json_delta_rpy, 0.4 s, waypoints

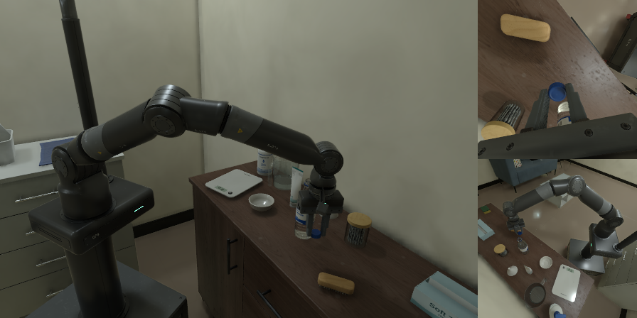R 767 202 108, 0 0 -100, -85 -53 0, 29. Camera 924 -522 643, -45 80 -41, 87 50 1

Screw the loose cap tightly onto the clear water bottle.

{"arm": {"position": {"x": -11.9, "y": 21.1, "z": 112.9}, "rotation": {"roll": 0.1, "pitch": -0.2, "yaw": 12.0}, "grip": 0.00}}
